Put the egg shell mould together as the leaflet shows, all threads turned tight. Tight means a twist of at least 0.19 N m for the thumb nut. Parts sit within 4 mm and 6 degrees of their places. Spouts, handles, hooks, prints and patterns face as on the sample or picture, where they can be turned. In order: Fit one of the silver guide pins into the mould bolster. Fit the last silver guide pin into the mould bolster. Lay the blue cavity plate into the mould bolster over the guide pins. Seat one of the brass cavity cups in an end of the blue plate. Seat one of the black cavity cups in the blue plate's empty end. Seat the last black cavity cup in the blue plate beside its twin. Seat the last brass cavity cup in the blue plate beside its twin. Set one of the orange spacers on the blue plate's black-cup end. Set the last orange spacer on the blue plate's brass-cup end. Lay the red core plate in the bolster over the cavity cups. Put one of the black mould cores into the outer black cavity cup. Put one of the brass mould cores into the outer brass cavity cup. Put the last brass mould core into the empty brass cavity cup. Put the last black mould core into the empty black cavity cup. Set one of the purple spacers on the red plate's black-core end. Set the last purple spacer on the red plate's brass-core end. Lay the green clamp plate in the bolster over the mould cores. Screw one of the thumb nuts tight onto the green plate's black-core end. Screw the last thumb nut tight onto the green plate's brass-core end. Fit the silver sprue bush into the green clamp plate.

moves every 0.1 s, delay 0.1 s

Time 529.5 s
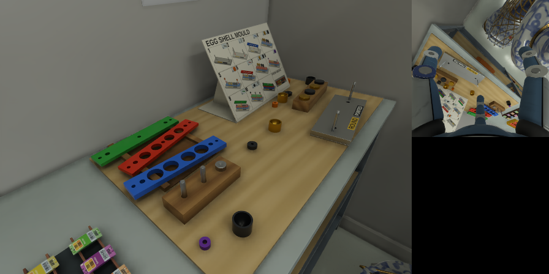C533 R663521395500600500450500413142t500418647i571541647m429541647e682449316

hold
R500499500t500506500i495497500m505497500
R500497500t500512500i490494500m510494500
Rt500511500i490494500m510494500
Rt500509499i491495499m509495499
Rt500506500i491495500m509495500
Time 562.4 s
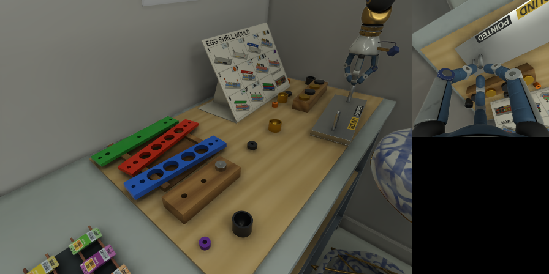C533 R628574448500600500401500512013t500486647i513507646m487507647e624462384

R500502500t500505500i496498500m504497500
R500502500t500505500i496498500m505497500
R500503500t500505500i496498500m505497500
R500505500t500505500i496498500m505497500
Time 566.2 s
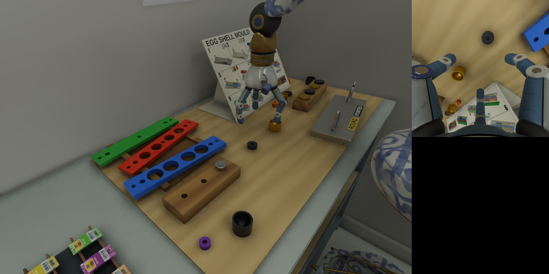C533 R527579399501600501418500557098t500443646i550529647m451528647e578470359

R454503477500507501500
R454503476500506501500
R455504476500506501500
R455504477500506501500
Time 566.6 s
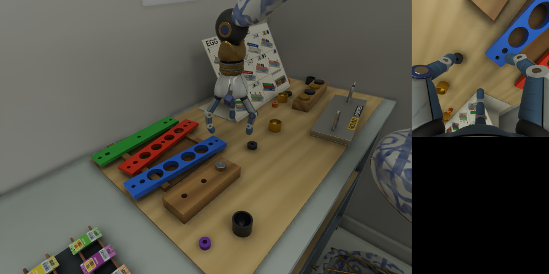C533 R509581390500600501424500564098t500443646i550529647m451528647e570477355

R454504477500506501500
R455503477500506501500
R456503478500506501500
R462503481500505501500
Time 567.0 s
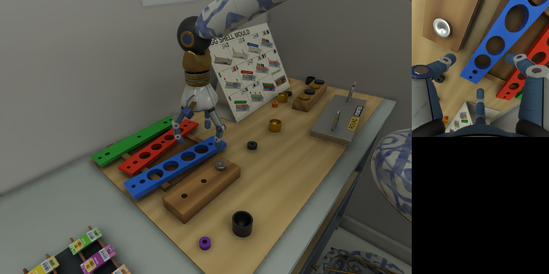C533 R486582378500600501431500572098t500443646i550529647m451528647e557496351

R469503485500504501500
R478501490
R487501494500501501500
R494500497500501501500
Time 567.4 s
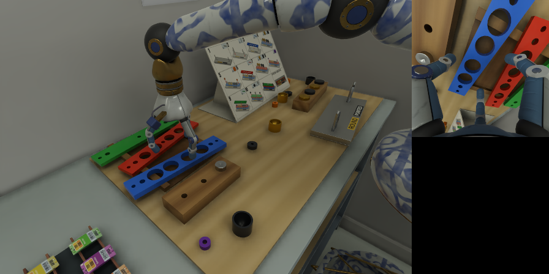C533 R475583373500600501435500576098t500443646i550529647m451528647e552509351

hold
hold
R500500501
hold
hold
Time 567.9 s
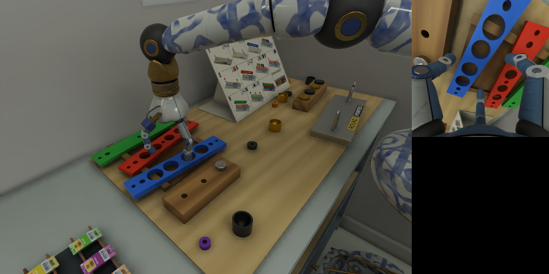C533 R473584372500600501435499576098t500443646i550529647m451528647e551511351

hold
R501502500
R501506500
R501512499
R501517499
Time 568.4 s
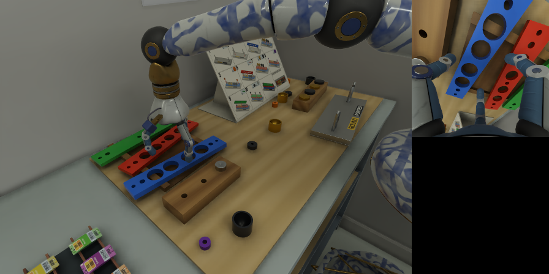C533 R473587372500600501435499576098t500443646i550529647m451528647e551511350

R501517500
R501514500
R500511500
R500507500
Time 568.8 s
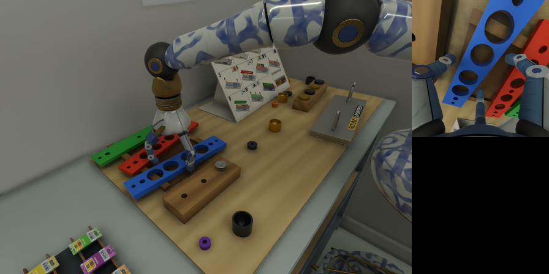C533 R473593372500600501435499576098t500443646i550529647m451528647e550514350

R500503500
hold
R500500500
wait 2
Rt500504500i497499500m501499499
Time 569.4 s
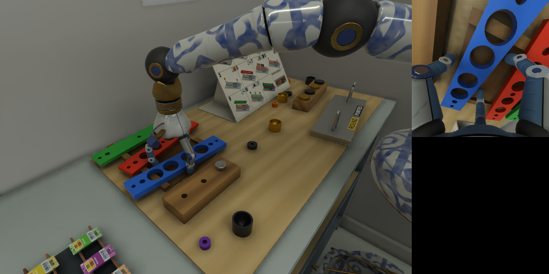C533 R473594372500600501435499576098t500443646i550529647m451528647e550514350

Rt500510500i493496500m506496499
Rt500512500i489494500m510494500
Rt500510500i490494500m511494500
Rt500502500i490494500m511494500
Rt500502500i498498500m503498500
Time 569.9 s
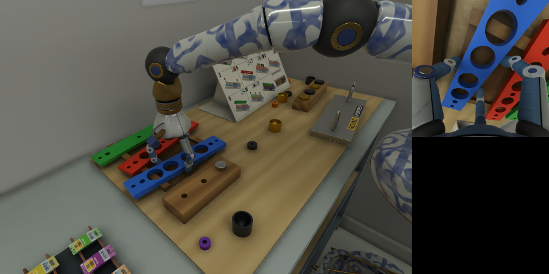C533 R473594372500600501435499576076t500453647i539523647m461523647e550514350

Rt500509498i492494498m507494498
Rt500516497i486491496m513491496
R500499500t500518497i485489496m515489496
R500494500t500521496i486487496m514487496
